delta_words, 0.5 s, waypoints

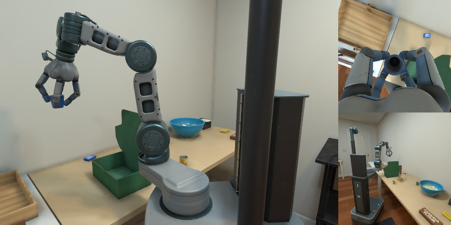R -423 103 753, -35 92 16, 88 27 39, 41, tips 0 -30 156, 30 0 157, 0 30 157, -30 0 157. Base. Camera 504, 0 20 98, 100 0 0

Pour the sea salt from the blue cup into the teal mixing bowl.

R right 3 up 2 away 1 tipleft 1 close 15t500506498i492499497m498490496r512499495 B527501541
